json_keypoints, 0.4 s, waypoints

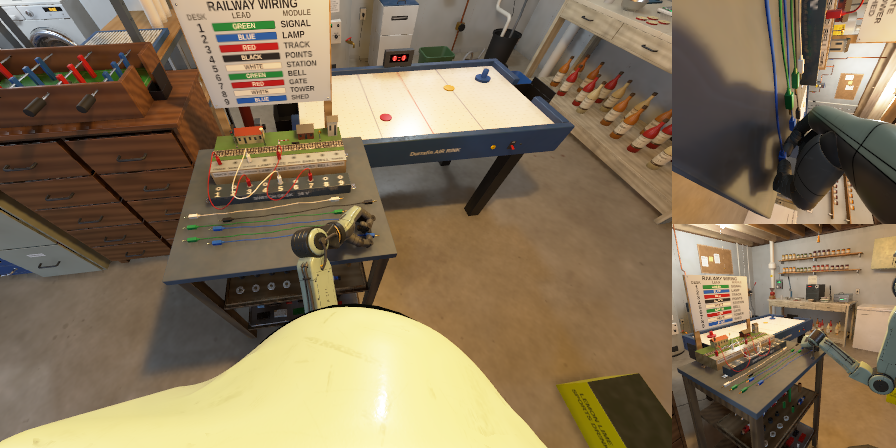R 544 -10 7, 15 -79 -60, 98 18 0, 0, tips 22 43 128, 25 68 131, 8 52 79, -13 49 71. Base. Camera 101 15 668, 57 12 -81, 20 -98 0
{"arm": {"points": [526.1, 84.3, 78.8, 534.2, -12.1, 7.1, 553.9, -8.4, 7.2], "thumb": [21.6, 42.9, 128.1], "index": [25.0, 68.5, 131.1], "middle": [8.3, 51.9, 79.1], "ring": [-13.4, 49.4, 70.8]}, "base": [0.0, 0.0, 0.000]}

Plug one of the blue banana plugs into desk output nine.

{"arm": {"points": [539.7, 69.3, 109.4, 543.5, -5.7, 15.2, 563.4, -1.2, 14.6], "thumb": [24.9, 62.4, 117.7], "index": [28.4, 48.5, 118.4], "middle": [8.3, 52.9, 76.1], "ring": [-13.4, 50.4, 67.8]}, "base": [-0.1, 0.0, 0.000]}
